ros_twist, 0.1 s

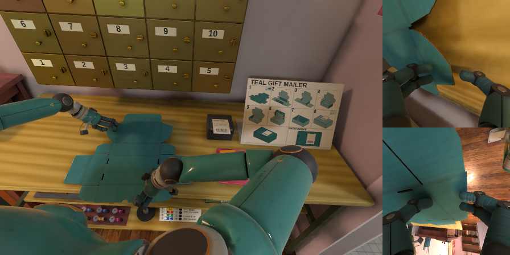R 398 -68 8, 21 50 -84, -97 19 -13, 45, tips 0 -32 130, 12 29 129, -12 31 131. L 689 140 31, 28 -52 -81, 28 85 -44, 46, tips 0 32 130, 12 -31 130, -12 -31 131. Base. Camera 28 -230 651, 75 0 -66, 3 -100 4

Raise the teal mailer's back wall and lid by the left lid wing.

right_twist: {linear: {x: 0.004, y: 0.002, z: 0.003}, angular: {x: 0.00, y: 0.00, z: 0.00}}
right_gripper: {position: 0.047}
right_thumb: {thumb_x: 0.000, thumb_y: 0.000, thumb_z: 0.000}
right_index: {index_x: 0.000, index_y: 0.000, index_z: 0.000}
right_middle: {middle_x: 0.000, middle_y: 0.000, middle_z: 0.000}
left_twist: {linear: {x: -0.004, y: -0.040, z: 0.001}, angular: {x: 0.00, y: 0.00, z: 0.00}}
left_gripper: {position: 0.046}
left_thumb: {thumb_x: 0.000, thumb_y: 0.000, thumb_z: 0.000}
left_index: {index_x: 0.000, index_y: 0.000, index_z: 0.000}
left_middle: {middle_x: 0.000, middle_y: 0.000, middle_z: 0.000}
cmd_vel: {linear: {x: 0.000, y: 0.000}, angular: {z: 0.00}}
